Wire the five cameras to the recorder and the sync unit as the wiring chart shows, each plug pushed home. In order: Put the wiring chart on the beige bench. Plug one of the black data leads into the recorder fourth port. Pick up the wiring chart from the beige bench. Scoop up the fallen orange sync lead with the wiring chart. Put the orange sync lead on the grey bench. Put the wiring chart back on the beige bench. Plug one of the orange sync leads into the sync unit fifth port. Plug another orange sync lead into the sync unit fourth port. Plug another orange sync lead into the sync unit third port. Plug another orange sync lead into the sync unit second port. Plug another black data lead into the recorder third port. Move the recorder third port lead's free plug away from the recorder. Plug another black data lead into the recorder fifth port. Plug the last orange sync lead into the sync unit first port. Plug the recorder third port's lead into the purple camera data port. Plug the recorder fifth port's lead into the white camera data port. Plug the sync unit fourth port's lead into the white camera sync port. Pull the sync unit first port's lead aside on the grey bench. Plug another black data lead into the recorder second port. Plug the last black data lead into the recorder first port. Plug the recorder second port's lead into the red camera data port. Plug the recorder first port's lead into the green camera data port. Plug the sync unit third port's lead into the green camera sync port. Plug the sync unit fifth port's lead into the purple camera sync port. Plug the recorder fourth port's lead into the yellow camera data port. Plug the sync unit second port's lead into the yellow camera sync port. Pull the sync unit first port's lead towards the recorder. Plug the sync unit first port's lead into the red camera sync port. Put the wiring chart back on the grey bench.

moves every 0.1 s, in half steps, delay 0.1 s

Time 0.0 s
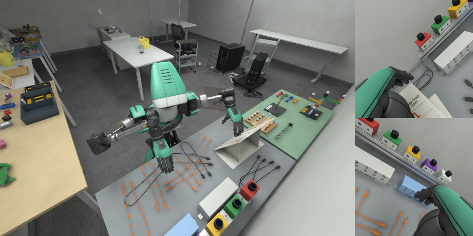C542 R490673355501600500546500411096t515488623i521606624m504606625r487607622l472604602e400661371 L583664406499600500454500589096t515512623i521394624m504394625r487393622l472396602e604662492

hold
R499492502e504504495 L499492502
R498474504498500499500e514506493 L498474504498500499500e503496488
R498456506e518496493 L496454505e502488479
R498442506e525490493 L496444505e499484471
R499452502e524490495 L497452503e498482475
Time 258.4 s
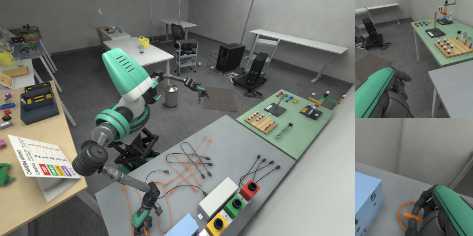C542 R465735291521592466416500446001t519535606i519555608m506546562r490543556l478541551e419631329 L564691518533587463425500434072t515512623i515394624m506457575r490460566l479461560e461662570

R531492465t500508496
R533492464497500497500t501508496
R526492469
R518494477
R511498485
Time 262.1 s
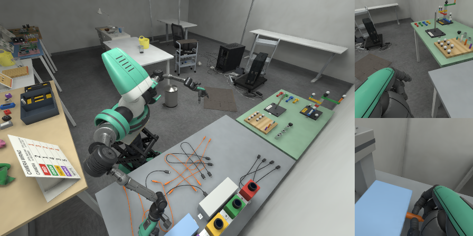C542 R475734278522591464415499447000t515537606i519556609m506545563r490543556l478541551e428634329 L564691518533587463425500434072t515512623i515394624m506457575r490460566l479461560e462662570

R507496497t500499500i499501500
R503498503t501497500i497501499
R499498507t500496500i500501499
R496492510t500496500i499501499
R492480512t501494501i499507498m500499504r500498503l500500502
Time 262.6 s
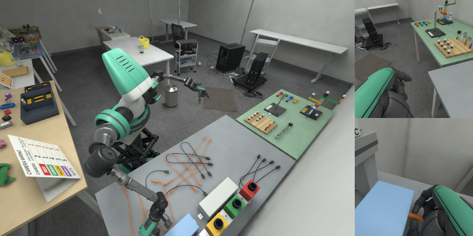C542 R476733278523590464416500446003t516535605i519559610m506545563r490543556l478541551e428634329 L564691518533587463425500434072t515512623i515394624m506457575r490460566l479461560e461662570

R489466515t501496501m500500506r500497504l500499503
R484450520i499505498m500500506r500498507l501498506
R479436526t501500500i499500499m500500506
R472422536m500499505r500499503l500500503
R465412545r500500502l500500502
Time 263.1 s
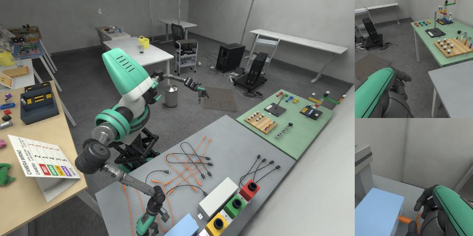C542 R473723283523590464416500446011t517530606i517566607m506545570r490541562l479540556e420628330 L564691518533587463425500434072t515512623i515394624m506457575r490460566l479461560e461662570

R460410554i500499500r500500502l500500502
R457416557m500500501r500500502
R455436558r500500502
R457458553502502499500
R471480534
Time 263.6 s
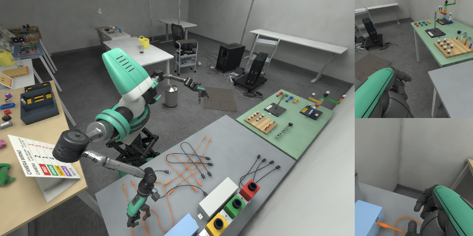C542 R463703296523590463416500446009t517530606i518564607m506544574r490540565l479540559e402616335 L564691518533587463425500434072t515512623i515394624m506457575r490460566l479461560e461662570

R488492514
hold
hold
R500500500
B500503500
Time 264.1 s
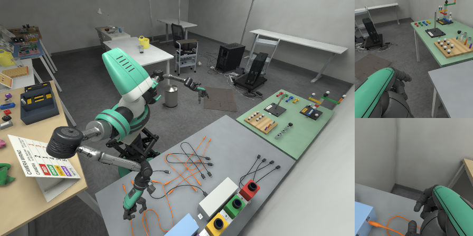C542 R459700300523590464415501447009t517530606i518564607m506544574r490540566l479540559e398615337 L564691518533587463425500434072t515512623i515394624m506457575r490460566l479461560e461662570

B501512500
B503525500
B505538501
B506548501
B506556501
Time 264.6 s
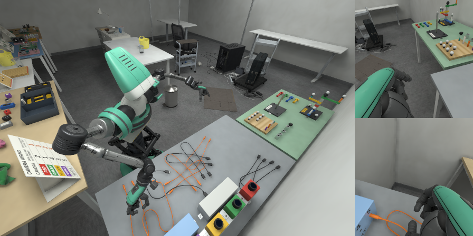C542 R463701307524590464415501447009t517530606i518564607m506544574r490540566l479540559e402615345 L568690525533587463425501433072t515512623i515394624m506457575r490460566l479461560e466662578

B507559500
B507560501
B506556501
B505550501
B505540500
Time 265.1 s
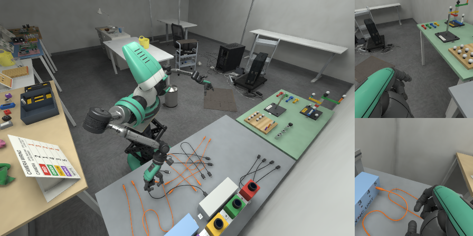C542 R478700333523590464416500446009t517530606i518564607m506544574r490540566l479540559e417615370 L582691551533587463426500433072t515512623i515394624m506457575r490460566l479461560e479662603

B504528500
B502514500
hold
hold
hold
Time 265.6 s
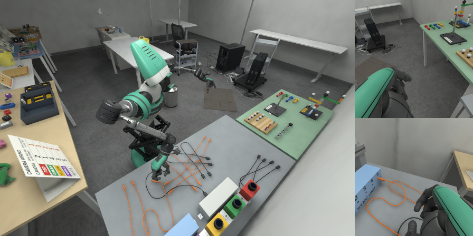C542 R485700344523590464416500446009t517530606i518564607m506544574r490540566l479540559e423615380 L588691562533587463425500433072t515512623i515394624m506457575r490460566l479461560e485662614

hold
hold
hold
hold
R482502499500518500500t500498500i500502500
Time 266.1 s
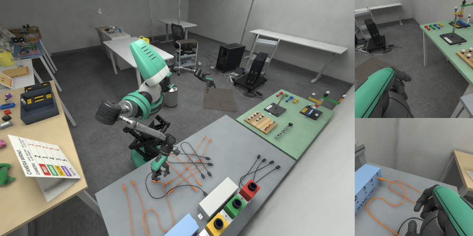C542 R485700343523590464416500446009t517530606i518564607m506544574r490540566l479540559e423615380 L588691562533587463426500433072t515512623i515394624m506457575r490460566l479461560e485662614

R468502502500536500500
R463504505498550501500
R467504503498554501500
R466508501498556501500
R468510501497556499500
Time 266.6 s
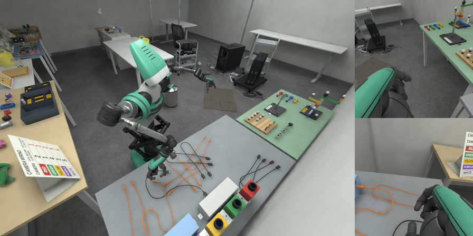C542 R477701344512590458404500474012t517528606i518566607m506544574r490540566l479540559e426616379 L588691562533587463426500433072t515512623i515394624m506457575r490460566l479461560e485662614

R466512501498558501500
R466510501498558501500
R464512502500558500500
R463514500500556500500
R463516500498556501500
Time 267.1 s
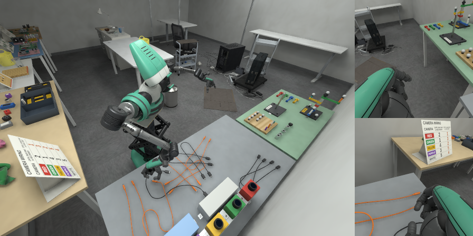C542 R468704344490589456403500523012t517528606i518566607m506544574r490540566l479540559e430620376 L588691562533587463426500433072t515512623i515394624m506457575r490460566l479461560e485662614

R462518498498556501500
R463518500498556501500
R462520498501556502500
R462520498499558503500
R461522499498558501500
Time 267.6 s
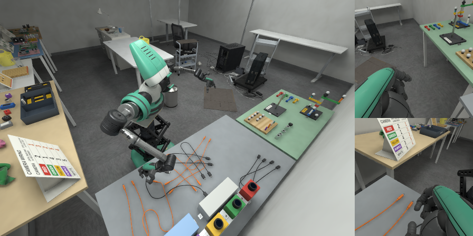C542 R458708344470589465425500566012t517528606i518566607m506544574r490540566l479540559e429625373 L588691562533587463426500433072t515512623i515394624m506457575r490460566l479461560e485662614

R461522499498556501500
R462522498500556500500
R462524498501556502500
R462524497501556502500
R462526497499556503500
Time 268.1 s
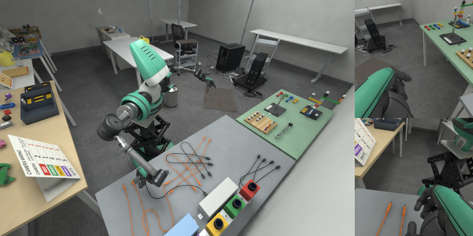C542 R448714345456588484466500594012t517528606i518566607m506544574r490540566l479540559e424632371 L588691562533587463426500433072t515512623i515394624m506457575r490460566l479461560e485662614

R462526497498556501500
R462526498499556503500
R464526498501556502500
R466528497501556502500
R466528497500556500500
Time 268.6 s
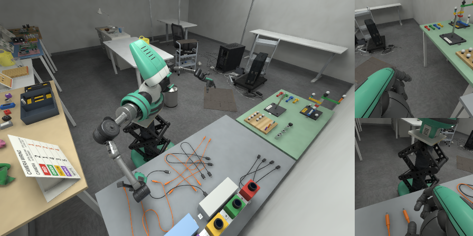C542 R439721345452588507514500599012t517528606i518566607m506544574r490540566l479540559e417638370 L588691562533587463426500433072t515512623i515394624m506457575r490460566l479461560e485662614

R464528498500558500500
R466528497500558500500
R466528497501556502500
R469530498501556502500
R469532498501556502500
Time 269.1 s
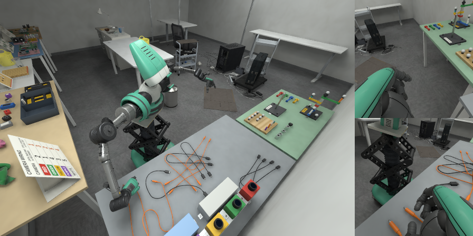C542 R431728345461587530560499580012t517528606i518566607m506544574r490540566l479540559e413640371 L588691562533587463426500433072t515512623i515394624m506457575r490460566l479461560e485662614

R471532499501554502500
R470536500500536500500
R472536501498518501500
R483526501498506501500
hold
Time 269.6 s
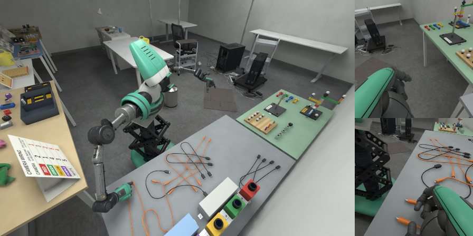C542 R424736345474587543585500553012t517528606i518566607m506544574r490540566l479540559e410644371 L588691562533587463426500433072t515512623i515394624m506457575r490460566l479461560e485662614

hold
hold
hold
R498500501
R499504503
R498508505
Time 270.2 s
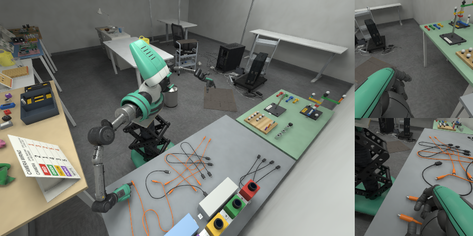C542 R423738345474587542585500552012t517528606i518566607m506544574r490540566l479540559e410644371 L588691562533587463426500433072t515512623i515394624m506457575r490460566l479461560e485662614

R497510508502498499500
R497508508
R499508507500498500500
R499508507
R499510507
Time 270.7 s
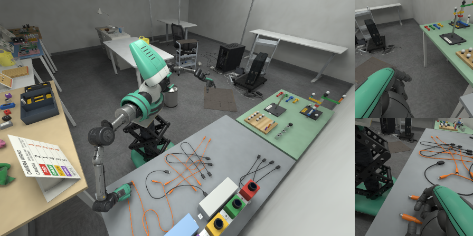C542 R423740347473587542584500554012t517528606i518566607m506544574r490540566l479540559e409645371 L588691562533587463426500433072t515512623i515394624m506457575r490460566l479461560e485662614

R498512505
R497512503
R498512501
R501512502
R501512502
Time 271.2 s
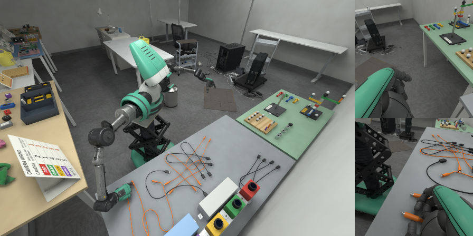C542 R422743348473587542584500554012t517528606i518566607m506544574r490540566l479540559e409647370 L588691562533587463426500433072t515512623i515394624m506457575r490460566l479461560e485662614

R500512500
R500512500
R500512500
R500500500
Ri499500501
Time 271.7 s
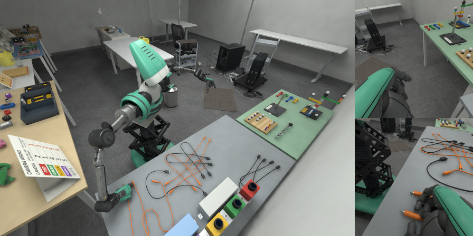C542 R422745348473587542584500554012t518528606i518566607m506544574r490540566l479540559e409649370 L588691562533587463426500433072t515512623i515394624m506457575r490460566l479461560e485662614

hold
hold
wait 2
Rt500502500i500497500
Rt500505500i500495500
hold
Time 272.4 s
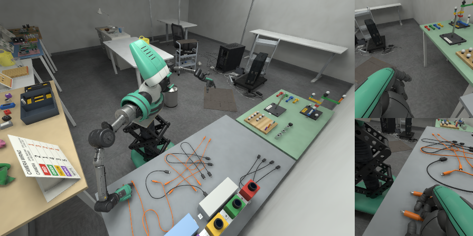C542 R422745348473587542584500554011t517529606i517565608m506544574r490540566l479540559e409649370 L588691562533587463426500433072t515512623i515394624m506457575r490460566l479461560e485662614

Ri501495500
R498502501i501495500
Rt500501500
Rt500502500i500495500
R501502502t500503501i500495501
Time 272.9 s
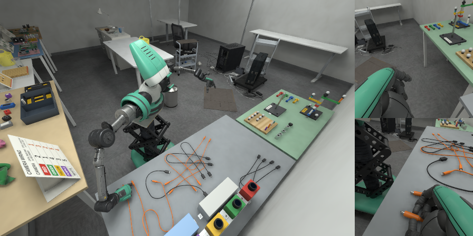C542 R422745348473587542584500554002t518534606i519558608m506544574r490540566l479540559e409649370 L588691562533587463426500433072t515512623i515394624m506457575r490460566l479461560e485662614

Rt500500501i499500500
Rt500501499i500499499r500500499
Rt500504497i501497497m500500497r500500497l500500498
Rt500506497i501494497
Rm500500497r500500497l501500497
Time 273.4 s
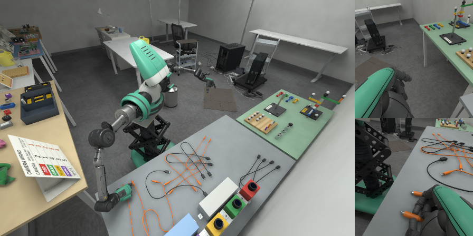C542 R422745348473587542584500554000t518535605i519556607m506544572r490540564l478540558e409648370 L588691562533587463426500433072t515512623i515394624m506457575r490460566l479461560e485662614

Rt500506498i501494498m500500497r500500497
Rm500500497r500500497l501501498
Rm500500497r500500497l500500498
Rt501507497i501494497m500500497r500500497l500500498
hold
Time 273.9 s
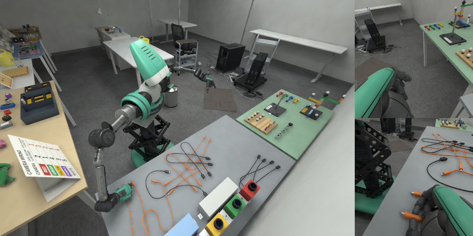C542 R422745348473587542584500553000t518535606i519555607m507544568r490540560l479540555e409649370 L588691562533587463426500433072t515512623i515394624m506457575r490460566l479461560e485662614

Rm500500497r500501497l500501498
hold
Rm500500497l500501498
hold
R500500500t501509496i502492496m500501498r499501499l500501499
Ri502491495e490506502
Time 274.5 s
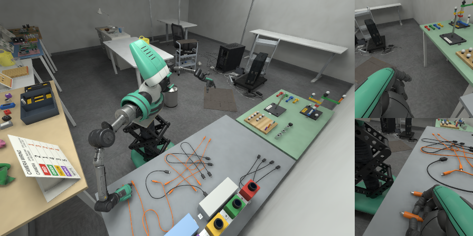C542 R422745348473587542584500554000t518535606i519555607m507544563r490541557l478541552e409649370 L588691562533587463426500433072t515512623i515394624m506457575r490460566l479461560e485662614

Rt501510495r499502499
Rt500507497i500493496e481510506
Rt500508497i500492496
Rt501505498i500495497e483510505
Rt501504498i501496498
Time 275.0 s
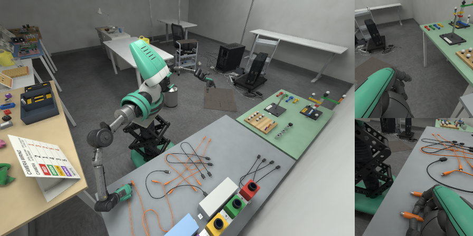C542 R422745348473587542585500553000t517535606i519555608m507545562r490543556l478542551e406650371 L588691562533587463426500433072t515512623i515394624m506457575r490460566l479461560e485662614

Rt501505498i501495497e484512504
Rt501504498i501495498
Rt501505498e485510506
Rt501506497i501494497
R500498500t501505498i501495497
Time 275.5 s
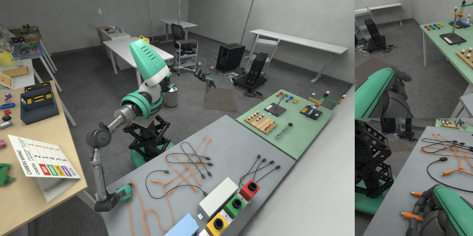C542 R422745348473587542585500553000t518535606i519555608m507545562r490543556l478542551e403652372 L588691562533587463426500433072t515512623i515394624m506457575r490460566l479461560e485662614

R500494500t500506498i501494497
R500488500t500505498i501495497
R500480500i501496498
R499470498500508500500e483482511
R501464497499520498500
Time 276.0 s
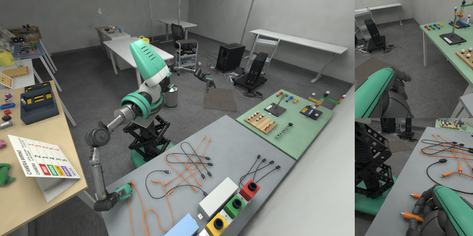C542 R422742348473587542585500553000t517535606i519555608m507545562r490543556l478542551e402651373 L588691562533587463426500433072t515512623i515394624m506457575r490460566l479461560e485662614

R502466495499532498500
R500472496500538500500
R501476493500540500500
R504478494499540498500
R505478491497540499500
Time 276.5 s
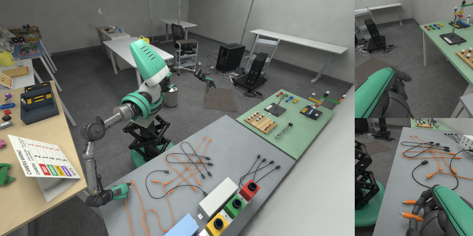C542 R423735347487587548596500527000t517535606i519556608m507545562r490543556l478542551e397644377 L588691562533587463426500433072t515512623i515394624m506457575r490460566l479461560e485662614

R507480491498540501500
R509482490498540501500
R511484491499540498500
R511486489497540499500
R511488489498540501500e478478525
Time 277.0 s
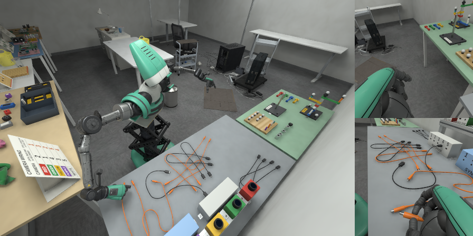C542 R426730344504587548600500493000t517535606i519556608m507545562r490543556l478542551e392637381 L588691562533587463426500433072t515512623i515394624m506457575r490460566l479461560e485662614

R512488488498540501500
R514488488498540501500
R515490485498540501500
R515492485498542501500
R515494485498542501500
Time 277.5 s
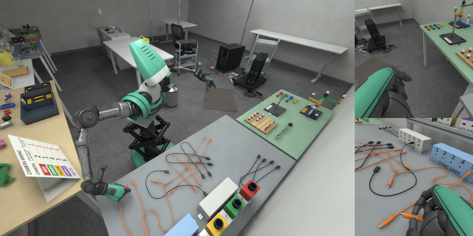C542 R430728341519588543591500459000t517535606i519556608m507545562r490543556l478542551e388631387 L588691562533587463426500433072t515512623i515394624m506457575r490460566l479461560e485662614

R517494484498540501500
R519496483498540501500
R519498483498540501500
R519498483498540501500
R523498482498540501500t501504498
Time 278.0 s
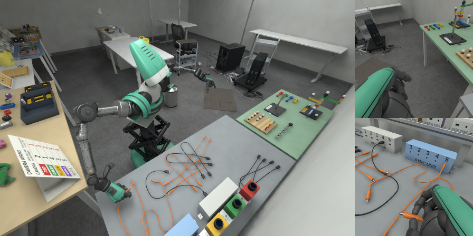C542 R435727336532589533572500430000t517535606i519556608m507545562r490543556l478542551e386627392 L588691562533587463426500433072t515512623i515394624m506457575r490460566l479461560e485662614

R525498481498540501500
R525500481498540501500
R525500481498540501500
R524502479498540501500t501505498i500495497
R524502479499540503500
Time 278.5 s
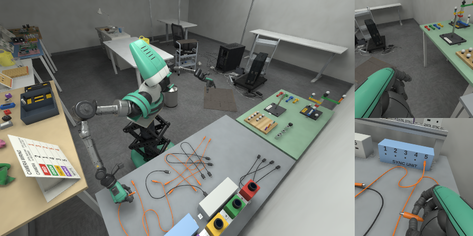C542 R441727331541589520544500410000t518535606i519555608m507545562r490543556l478542551e384625395 L588691562533587463426500433072t515512623i515394624m506457575r490460566l479461560e485662614

R526504480499540503500i501495497
R526504480499540503500
R528504479498540501500
R526504478499540503500e490534491
R527506478499540503500e498534484
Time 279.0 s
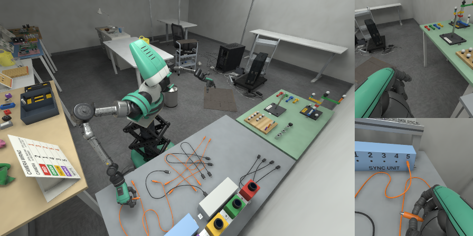C542 R448728325544590504510500401000t518535606i519555608m507545562r490543556l478542551e381630395 L588691562533587463426500433072t515512623i515394624m506457575r490460566l479461560e485662614

R529506477499540503500
R529506475499540503500
R527506476501540502500
R527506476501540502500
R529506475499540503500
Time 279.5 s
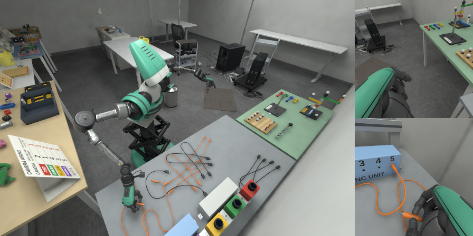C542 R455730319541590490476501403000t518535606i519555608m507545562r490543556l478542551e382639389 L588691562533587463426500433072t515512623i515394624m506457575r490460566l479461560e485662614

R529506475499540503500
R530506474501540502500
R529508475501540502500
R529508475499540503500
R529508475499540503500
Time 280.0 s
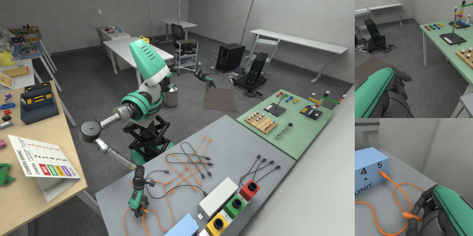C542 R461732312534591477444500417000t518535606i519555608m507545562r490543556l478542551e391647379 L588691562533587463426500433072t515512623i515394624m506457575r490460566l479461560e485662614

R530506472501540502500
R530506472501540502500
R533506469501538502500
R534508466501534502500
R537508463500522500500
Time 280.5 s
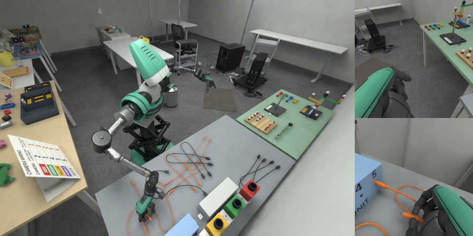C542 R469733304524592468420500441000t518535606i519555608m507545562r490543556l478542551e406657371 L588691562533587463426500433072t515512623i515394624m506457575r490460566l479461560e485662614

R535506464
R522502475
hold
hold
hold
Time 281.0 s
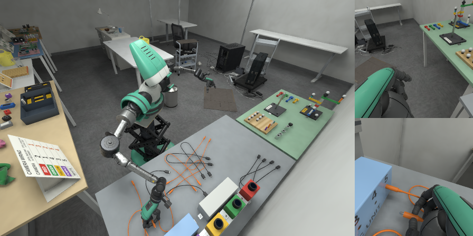C542 R474735298522592467416501446000t518535606i519555608m507545562r490543556l478542551e416663368 L588691562533587463426500433072t515512623i515394624m506457575r490460566l479461560e485662614

hold
R512498482495500498500t501506497i501494496
R525494466492500497500t501507497i501493496
R531492459491500495500
R527492465491500495500t502509496i502492495
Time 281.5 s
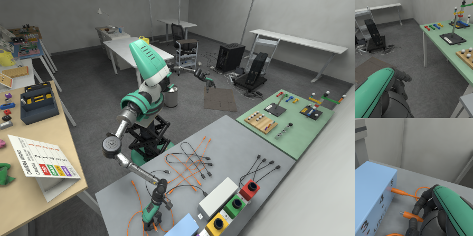C542 R477734294523590464416500446000t518535606i519555608m507545562r490543556l478542551e418664367 L588691562533587463426500433072t515512623i515394624m506457575r490460566l479461560e485662614

R521494472494500496500t502511495i502490494
R516496480t501507497i501493496
R509498490
hold
hold
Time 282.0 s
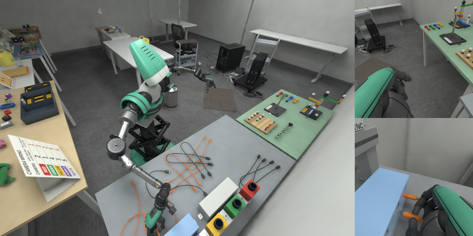C542 R481733288525589461416500446000t518535606i519555608m507545562r490543556l478542551e423666367 L588691562533587463426500433072t515512623i515394624m506457575r490460566l479461560e485662614

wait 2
R500500500
R502500499
R504500498
R505500496
R504500494
hold
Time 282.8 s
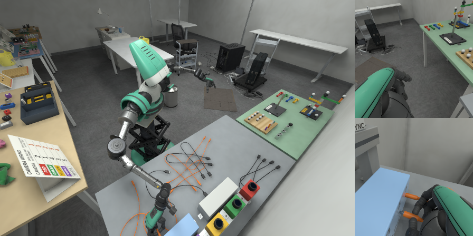C542 R482733288525589461416500446000t518535606i519555608m507545562r490543556l478542551e424667367 L588691562533587463426500433072t515512623i515394624m506457575r490460566l479461560e485662614

R503498497
R503498497i502492495
Rt502508496
Rt502509496i502490495
Rt502511495i502489493
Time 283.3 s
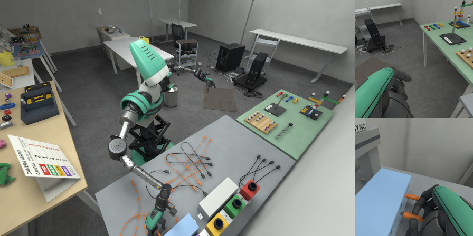C542 R482733287525589461416500446000t518535606i519556608m507545562r490543556l478542551e425667367 L588691562533587463426500433072t515512623i515394624m506457575r490460566l479461560e485662614

Rt502512494i502487492
Rt503518489i504483487m500500501
Rt504521487i505480485
R503500497t504522486
R507500495
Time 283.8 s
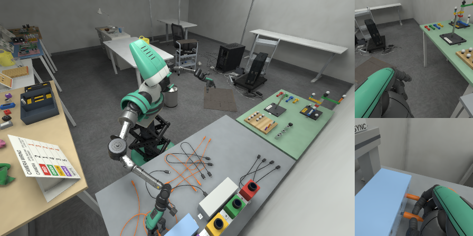C542 R482733287525589461416500446000t517536606i519555608m507545563r490543556l478542551e425667367 L588691562533587463426500433072t515512623i515394624m506457575r490460566l479461560e485662614

R510500492i505479484m500500499
R511500491
R512500488
R514500488
R516500487
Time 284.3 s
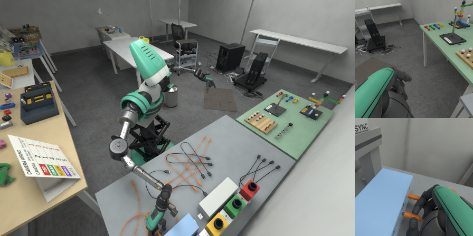C542 R483733287525589461415500447000t517536606i519556608m507545562r490543556l478542551e427668367 L588691562533587463425500433072t515512623i515394624m506457575r490460566l479461560e485662614

R518498486
R515498489
R513498490
hold
hold
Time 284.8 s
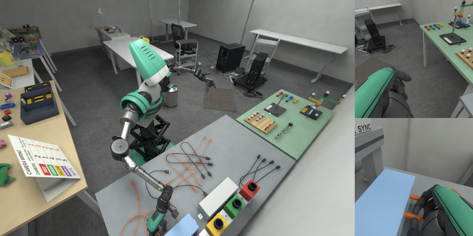C542 R484733285524589461415500447000t515537606i518556609m507545562r490543556l478542551e428668367 L588691562533587463425500433072t515512623i515394624m506457575r490460566l479461560e485662614

hold
R513498495t503511494i503488493
R511498495t500500501i500499500
R508498499t500499500i500501500
R505498502t501498500i500501500
R501498508t500497500i500501499
R499492509t500496500i500501499
